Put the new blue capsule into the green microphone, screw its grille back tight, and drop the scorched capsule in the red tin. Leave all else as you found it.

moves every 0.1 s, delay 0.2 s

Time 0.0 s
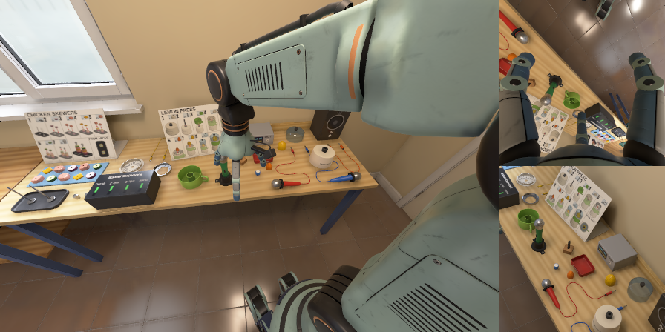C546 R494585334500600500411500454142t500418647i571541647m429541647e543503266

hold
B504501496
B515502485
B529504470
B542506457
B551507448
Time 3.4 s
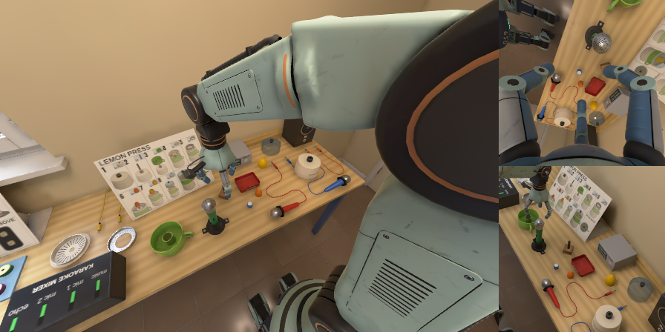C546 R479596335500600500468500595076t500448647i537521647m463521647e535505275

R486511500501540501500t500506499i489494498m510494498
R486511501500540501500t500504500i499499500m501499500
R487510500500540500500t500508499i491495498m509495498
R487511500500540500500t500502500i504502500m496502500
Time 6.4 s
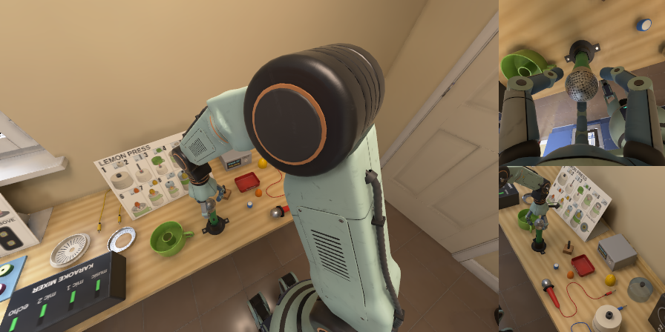C546 R463631336500600500591500458063t500460646i534520647m466520647e515515292

Ri494496500m506496500
Rt500506498i491495496m510494496
Rt500517493i478487488m523487488
Rt500526487i467481479m534480478
R500500500500496500500t500527487
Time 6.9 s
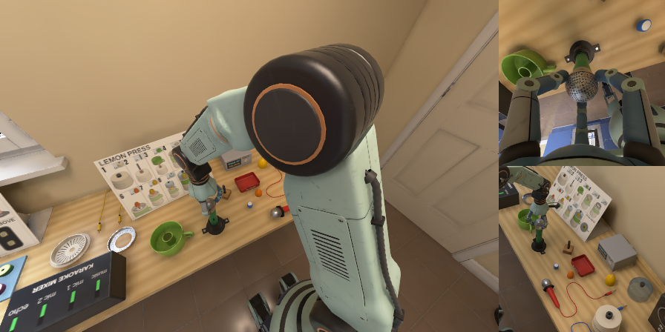C546 R463631336500600500591500458047t500469647i527515647m472516647e515515292

R500499500500477500500
R500499500500456500500t500525488m533481480
R500499500500447500500m534482480
R500499500500446500500
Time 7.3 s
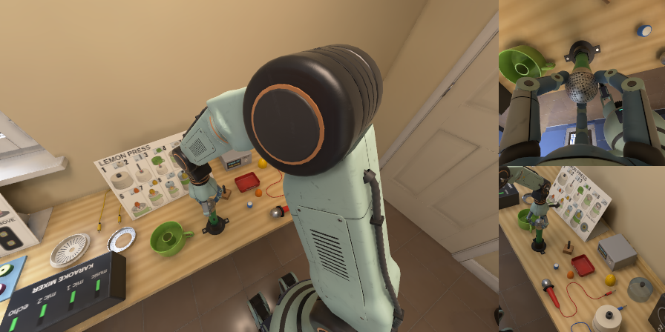C546 R463631336500600500596500472043t500471645i525515645m473514646e515515292

R501499500500446500500
R501499500501445500500
R500499500501446500500
R500499500500446500500
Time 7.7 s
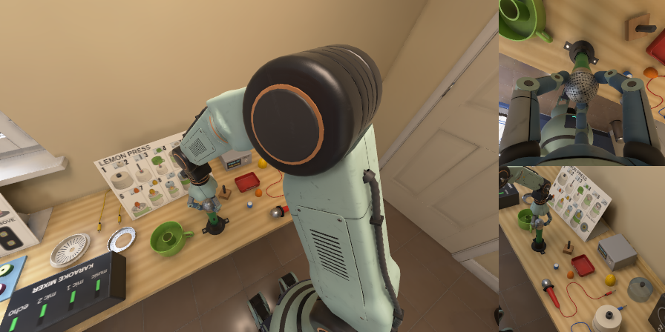C546 R463631336500600500586500550043t500471645i525515645m474514646e515515292

R500499500500447500500
R501499501500447500500
R500499500500447500500
R500499500500447500500i470480481m534483480
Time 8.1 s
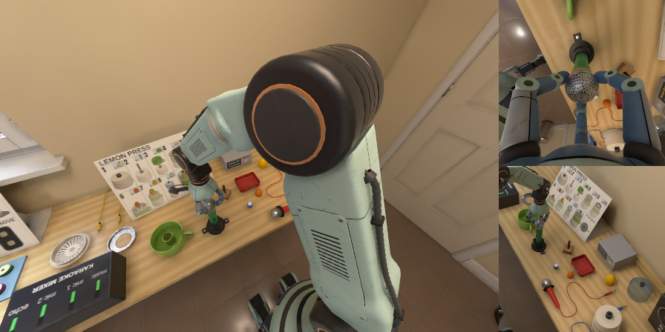C546 R463631336500600500531500595043t500471645i525515645m474514646e515515292

R500499500501445500500
R500499500501445500500
R500499500500447500500
R500500501500447500500
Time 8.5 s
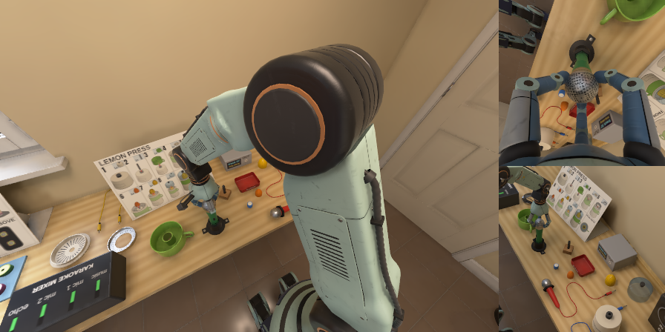C546 R463631336500600500443500582043t500471645i525514645m474515646e515515292

R500500501500446500500
R500499500501446500500
R500500500501447500500
R500500500500447500500
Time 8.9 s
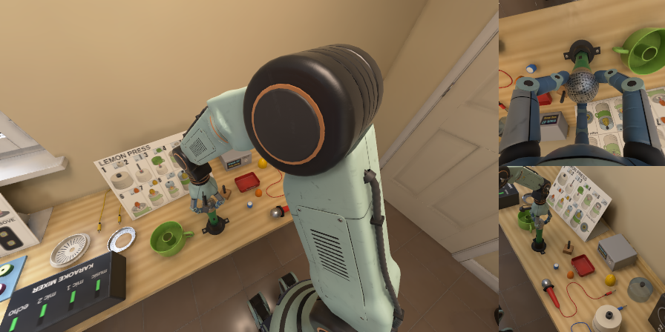C546 R463631336500600500401500514043t500471645i525514645m474515646e515515292

R500500500500447500500
R500500500500446500500
R500500500500446500500
R500500500500446500500
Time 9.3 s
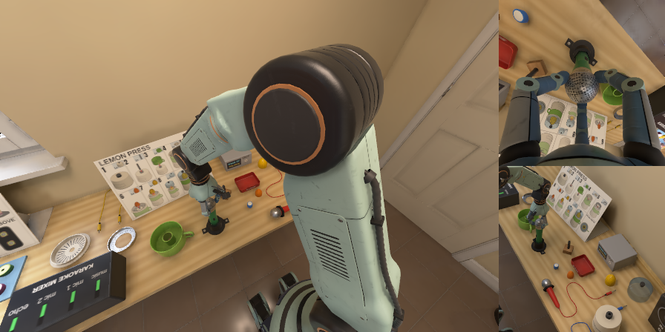C546 R463631336500600500422500437043t500471645i525514645m474515646e515515292

R500500500501447500500
R500500500501447500500t500519492i476485488m526486487
R500500500500447500500t500507498i491495497m510495497
R500500500500449500500t500499500i501500500m499500500
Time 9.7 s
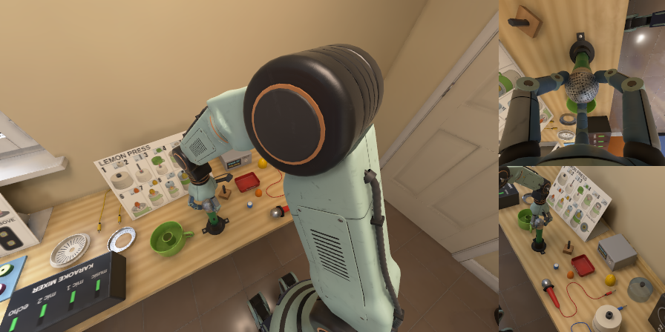C546 R463631336500600500493500400043t500471645i525514645m474515646e515515292

R500500500500468500500t500497500i502501500m497502500
R500501500500490500500t500495500i504502500m496502500
Rt500494500i506503500m495503500
R500500500500500500500t500495501
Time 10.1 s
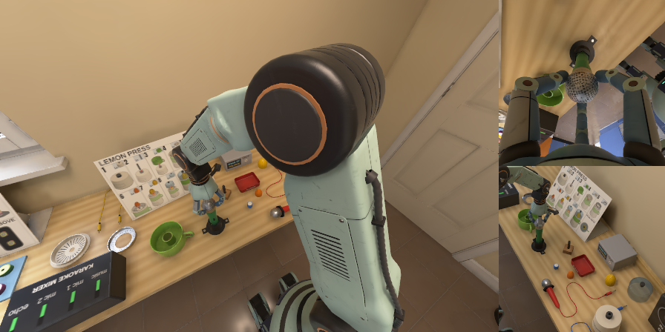C546 R463631336500600500555500417047t500469646i527516646m472516646e515515292

R500499500500504500500i503502501
R500500500500525500500
R500500500500546500500
R500500500500555500500
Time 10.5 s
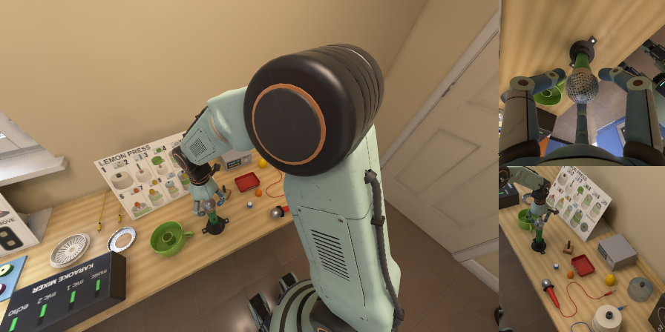C546 R463631336500600500556500417059t500462646i532519646m467519646e515515292

R500500500500558500500
R500500500500558500500
R500499500500558500500
R500499500500558500500
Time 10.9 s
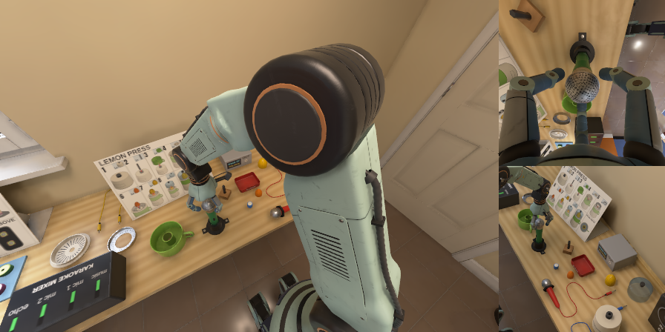C546 R463631336500600500493500400060t500462647i533519647m467519646e515515292

R500500500500557500500
R500500500499557500500
R500500500499558500500
R500500500500558500500
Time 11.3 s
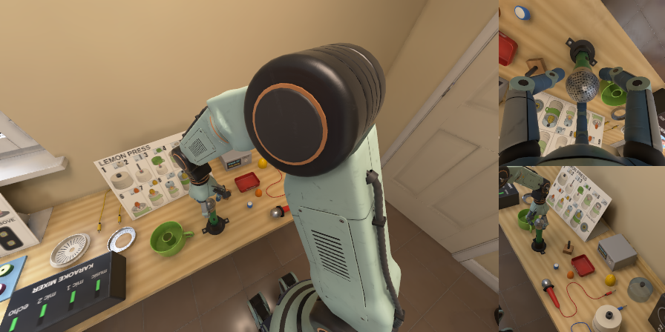C546 R463630336500600500418500442060t500462647i533519647m467519646e515515292

R500500500500559500500
R500500500500557500500
R500500500500558500500
R500500500500558500500
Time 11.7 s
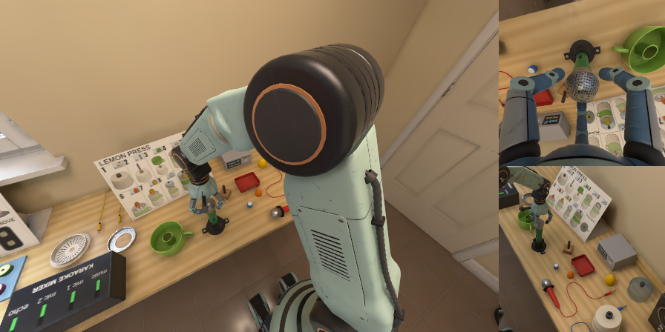C546 R463630336500600500407500537060t500462647i533519647m467519646e515515292

R500499500500558501500
R500499500500557501500
R500500500500557500500
R500500500500557500500
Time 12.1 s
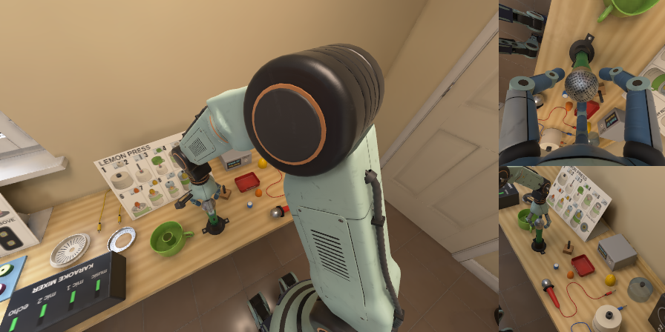C546 R463630336500600500460500591060t500462647i533519647m467519646e515515292

R500500500500557500500i499499500
R500500500500557500500t500505499i493496498m506497499
R500500500500553500500t500505500i496497500m503498500
R500500500500534500500t500512500i490495500m510494500
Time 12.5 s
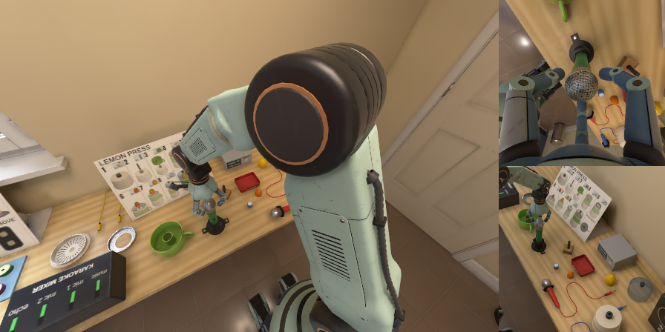C546 R463630336500600500554500584060t500462647i533519647m467519646e515515292

R500500500500512500500t500502500i497498500m503498500
Rt500512496i484491493m516491494
Rt500522490i472483484m528484485
Rt500528487i467481479m533481480
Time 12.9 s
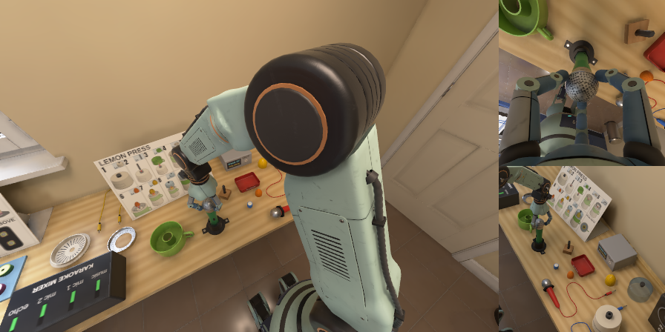C546 R463630336500600500589500546047t500469647i527516647m472516647e515515292

R500499500500496500500
R500499500500476500500t500526488
R500499500500454500500i469481481
R500499500500443500500t500525488m532483481
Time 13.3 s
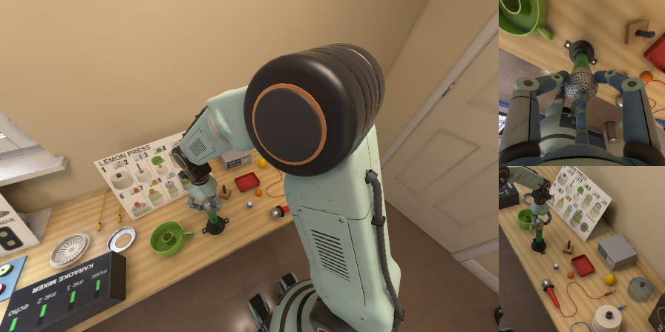C546 R463630336500600500587500549044t500470646i525515645m473515645e515515292

R500499500500443500500
R500499500500443500500
R500499500500443500500
R501499500500442500500
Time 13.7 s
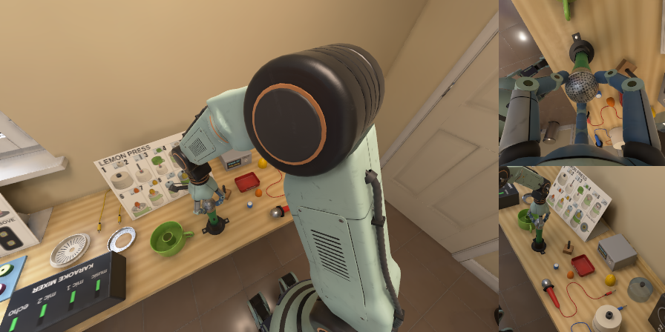C546 R463630336500600500528500596043t500470645i525515645m473515645e515515292

R501499500500442500500
R500499501500443500500
R500499501500443500500
R500499500500442500500
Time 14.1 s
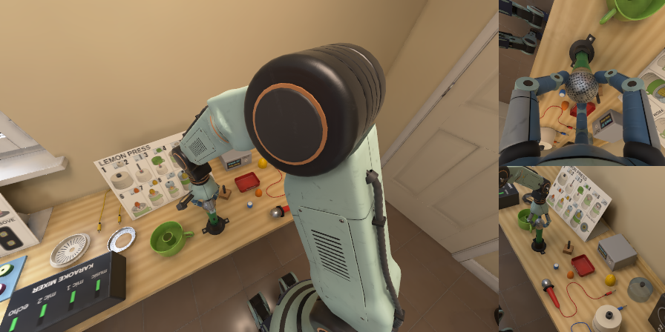C546 R463630336500600500443500582043t500470645i525515645m474515645e515515292

R500499500500442500500
R500499500500442500500
R500500500501442500500
R500500500501442500500
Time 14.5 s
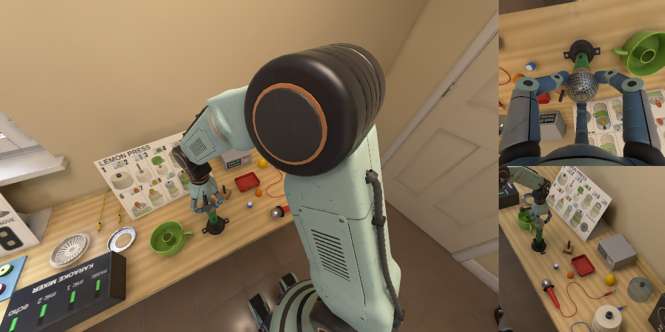C546 R463630336500600500402500520043t500470645i525515645m473515645e515515292

R500499500500443500500
R500499500500442500500
R500499500501442500500
R500499500501443500500i470480481m533483481
